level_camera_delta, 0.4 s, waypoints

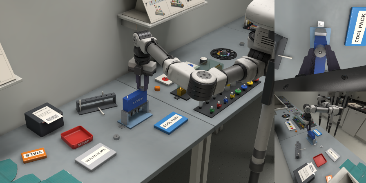R 18 891 1548, 0 100 0, 89 0 -45, 24. Base. Camera 1038, 0 51 86, 100 0 0

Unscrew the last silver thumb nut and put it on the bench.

R500500500500387500494
